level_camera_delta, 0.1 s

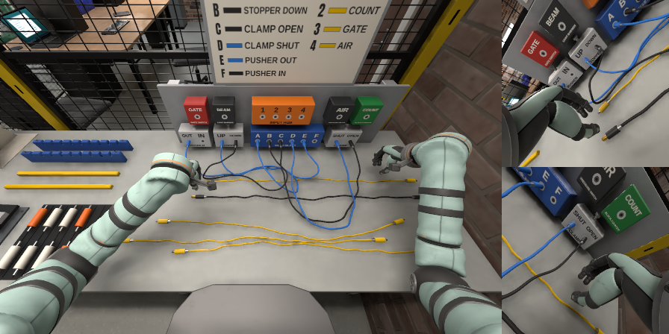R 423 479 377, 5 100 0, 2 0 100, 23, tips 13 22 104, 20 57 105, 5 57 105. L -168 480 318, -5 100 0, 11 0 -99, 22, tips 13 -22 105, 20 -57 105, 6 -57 105. Base. Head 0 45. Camera 551, 0 79 62, 100 0 0

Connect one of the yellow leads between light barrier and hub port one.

R506501500500500500501t500500500i500500500m500500500 L501500500500500500501t500500500i500500500 B500500500
